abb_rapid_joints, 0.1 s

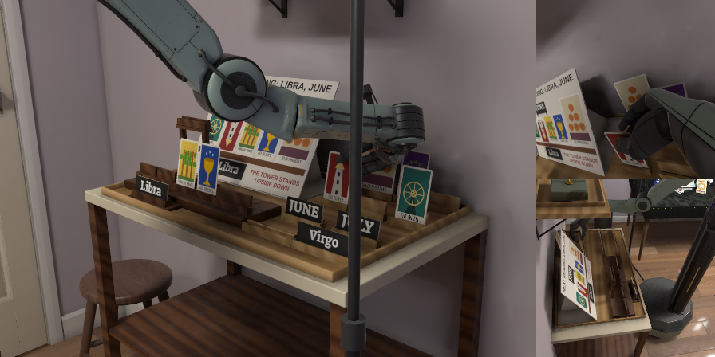R joints -3 34 46 64 -73 -15, 674 263 942, -44 75 -50, 89 45 -12, 14, tips 19 39 149, 28 73 150, 5 73 150, -16 73 146. Torso joints 747. Base. Camera 93 -927 1272, 30 91 -27, 95 -32 -3
MoveAbsJ [-2.6,34.3,46.2,63.8,-72.9,-15.3], vmax, fine, tool0;
g_MoveTo 14.3;
Set_thumb [19.2,39.3,148.6];
Set_index [27.5,72.9,149.9];
Set_middle [5.0,72.5,150.0];
Set_ring [-16.4,73.2,145.5];
Set_torso [747.0];
Set_base [0.0,0.0,0.0];

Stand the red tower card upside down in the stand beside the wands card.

MoveAbsJ [-3.0,33.8,45.7,63.9,-72.1,-16.0], vmax, fine, tool0;
g_MoveTo 5.4;
Set_thumb [19.2,44.3,148.6];
Set_index [27.5,67.9,149.8];
Set_middle [5.0,67.5,150.0];
Set_ring [-16.3,68.2,145.5];
